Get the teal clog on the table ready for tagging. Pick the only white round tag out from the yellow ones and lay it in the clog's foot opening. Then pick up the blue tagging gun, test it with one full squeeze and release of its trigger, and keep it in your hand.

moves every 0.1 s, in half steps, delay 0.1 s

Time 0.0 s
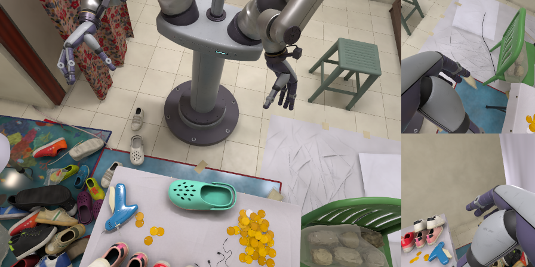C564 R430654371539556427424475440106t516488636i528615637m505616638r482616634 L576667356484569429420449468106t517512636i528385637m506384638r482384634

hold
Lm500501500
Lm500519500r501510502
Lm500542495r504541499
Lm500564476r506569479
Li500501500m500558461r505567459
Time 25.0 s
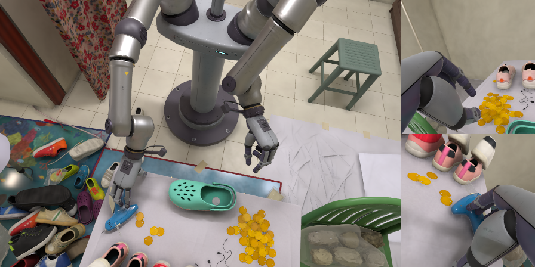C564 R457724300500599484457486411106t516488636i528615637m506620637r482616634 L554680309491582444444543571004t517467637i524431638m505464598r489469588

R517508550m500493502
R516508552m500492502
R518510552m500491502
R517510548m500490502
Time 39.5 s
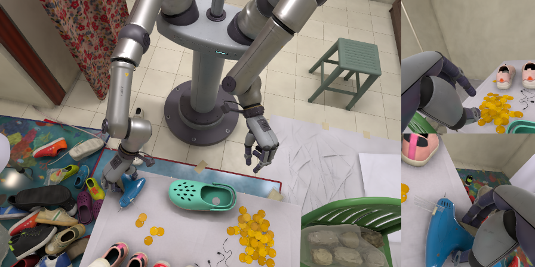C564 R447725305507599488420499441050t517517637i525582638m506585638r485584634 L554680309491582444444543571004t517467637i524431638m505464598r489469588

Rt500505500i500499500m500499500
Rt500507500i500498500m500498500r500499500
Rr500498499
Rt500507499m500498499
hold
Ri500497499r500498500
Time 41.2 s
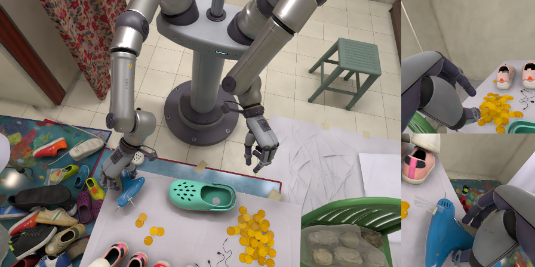C564 R449715303502597477419488442048t517518637i525581638m505584638r486581634 L554680309491582444444543571004t517467637i524431638m506464598r489469588

R513480492474502511500
R511480492474502511500
R511478492474502511500
R511480492475502509500
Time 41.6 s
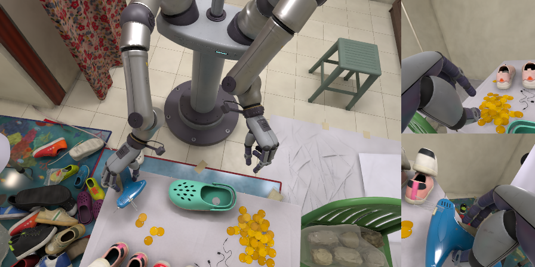C564 R451711301495591458420471447048t517518637i525581638m505583638r486581634 L554680309491582444444543571004t517467637i524431638m506464598r489469588

R507488495485502505500
hold
hold
hold
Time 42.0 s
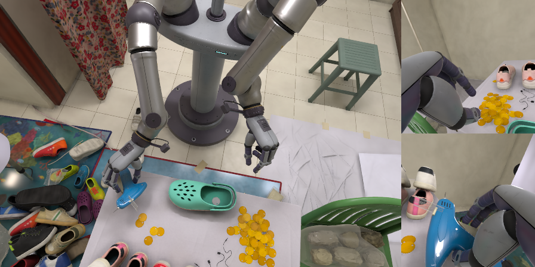C564 R452708299491585448421462452048t517518637i525581638m505583638r486581634 L554680309491582444444543571004t517467637i524431638m506464598r489469588

Rt500515498i499492499m500496499
Rt501525495i499487497m500492498r500496499
Rt502530493i499484496m500491498
Rt503530493i499482496m500489498r500496500
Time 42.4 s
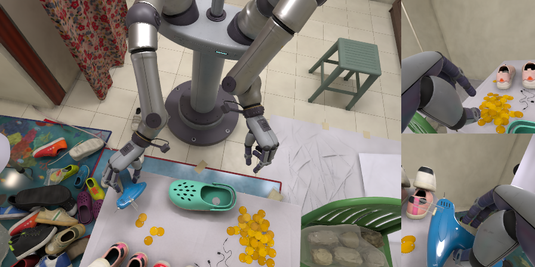C564 R452708299491585448421462452043t516521636i525580638m505582637r486579633 L554680309491582444444543571004t517467637i524431638m506464598r489469588

Ri498481496r500497500
Rt504528493i498480495m500490498r500497500
Rr500497500
hold
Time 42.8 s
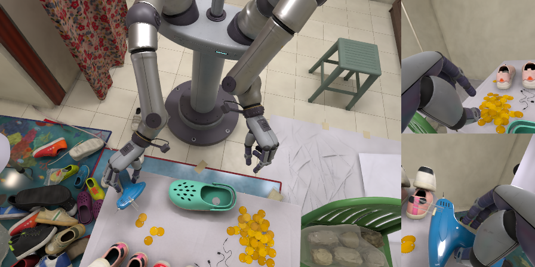C564 R452708299491585448421462452040t515523637i525579638m505579638r486576633 L554680309491582444444543571004t517467637i524431638m506464598r489469588

hold
Rt504525493i499484496m500493498r500498500
Rt504518496i499489497m500496498
Rt503512498i499492498m500497499r500499500
Rt502509499i500493499m500498500
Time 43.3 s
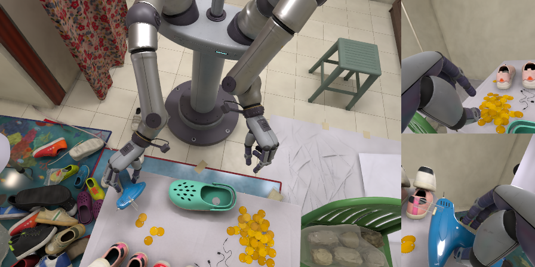C564 R452708299491585448421462452041t516522637i525579638m506580638r486575634 L554680309491582444444543571004t517467637i524431638m506464598r489469588

Rt500508499i500494499m500498500r500499500
Rt499507499i500495500r500499500
Rt499507499i500496499m500498499r500499500
Rt499507499i500497499m500499499
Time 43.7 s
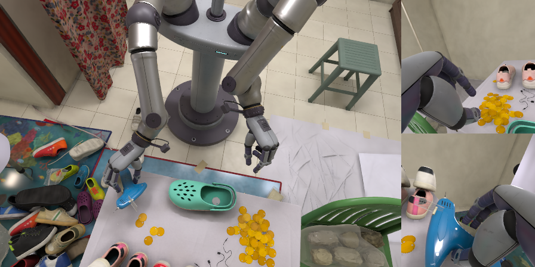C564 R452708299491585448421462452046t518518637i525580638m506581638r486578634 L554680309491582444444543571004t517467637i524431638m506464598r489469588

Rt499507499
Rt499506499i500498500
hold
hold
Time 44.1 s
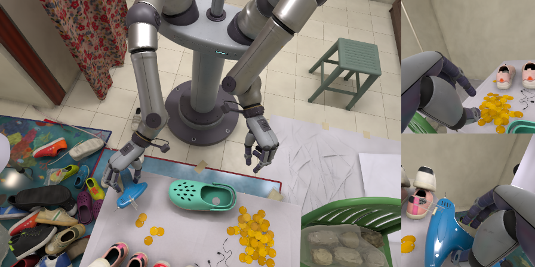C564 R452708299491585448421462452048t518516637i525580638m506582638r486579635 L554680309491582444444543571004t517467637i524431638m505464598r489469588

Rm500499500
Rt498506500
Ri500499500
hold
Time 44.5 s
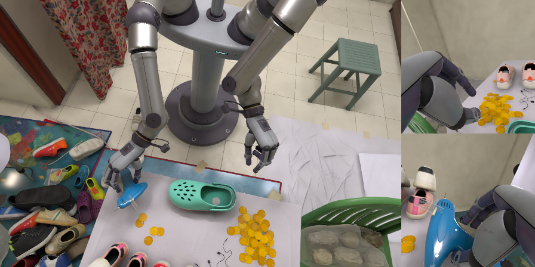C564 R452708299491585448421462452049t518516637i525580638m505582638r486579635 L554680309491582444444543571004t517467637i524431638m505464598r489469588

hold
hold
hold
hold
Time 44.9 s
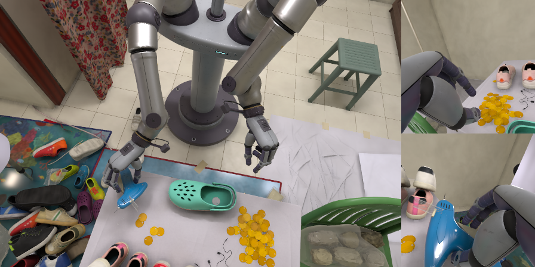C564 R452708299491585448421462452049t517516637i525580638m505582638r486579635 L554680309491582444444543571004t517467637i524431638m505464598r489469588

hold
hold
hold
hold
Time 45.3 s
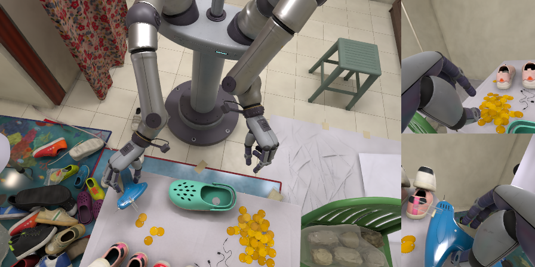C564 R452708299491585448421462452049t517516637i525580638m505582638r486579635 L554680309491582444444543571004t517467637i524431638m505464598r489469588

hold
hold
hold
hold
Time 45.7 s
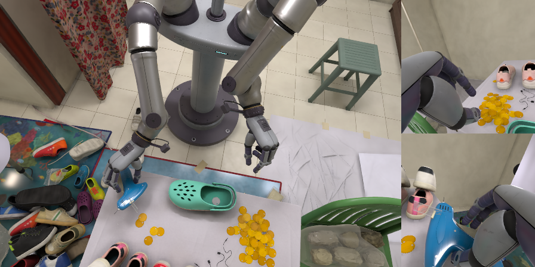C564 R452708299491585448421462452049t517516637i525579638m506582638r486579635 L554680309491582444444543571004t517467637i524431638m506464598r489469588

hold
hold
hold
hold
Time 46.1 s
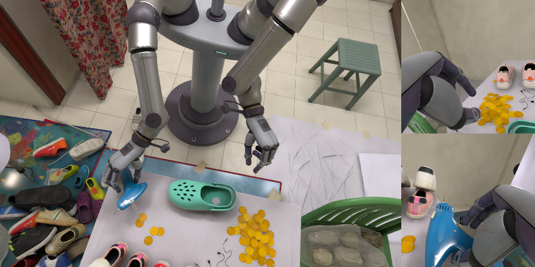C564 R452708299491585448421462452049t517516637i525579638m505582638r486579635 L554680309491582444444543571004t517467637i524431638m505464598r489469588

done
